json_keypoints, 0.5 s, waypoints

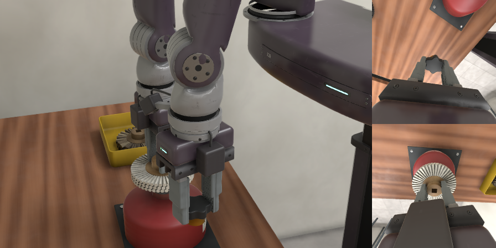R 330 -161 162, 0 0 -100, 0 -100 0, 36. L 381 53 212, 0 0 -100, -100 -7 0, 40. Base. Camera 694 602 674, -42 -78 -46, -87 49 -2
{"right": {"points": [330.7, -161.3, 281.9, 330.5, -132.8, 161.9, 330.3, -189.3, 161.8]}, "left": {"points": [380.9, 53.4, 331.9, 351.6, 51.0, 211.8, 411.2, 54.9, 212.0]}, "base": [0.0, 0.0, 0.000]}

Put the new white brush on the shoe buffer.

{"right": {"points": [330.9, -161.0, 269.2, 330.6, -137.5, 149.2, 330.5, -184.0, 149.1]}, "left": {"points": [380.7, 53.4, 332.1, 356.3, 51.3, 212.0, 406.1, 54.6, 212.2]}, "base": [-0.2, 0.0, 0.000]}
